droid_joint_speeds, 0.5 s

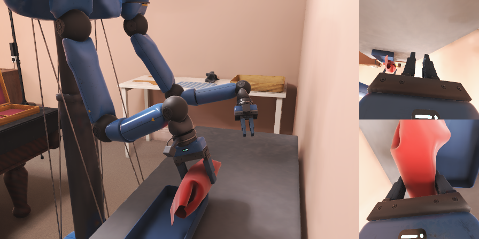R joints 16 16 102 6 -99 -105, 571 -332 130, 34 1 -94, -94 -1 -34, 70. L joints 8 24 80 43 -90 -78, 635 136 132, 26 -66 -70, 96 28 10, 22. Torso joints 701. Base. Camera 815 -1122 568, -35 89 -29, 93 36 -1

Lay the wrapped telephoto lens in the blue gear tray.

[0.45, 0.01, -0.05, 0.14, -0.02, -0.40, 0.36, 0.00, 0.00, 0.00, 0.00, 0.00, 0.00, 0.77, 0.000, 0.000, 0.000, 0.000]
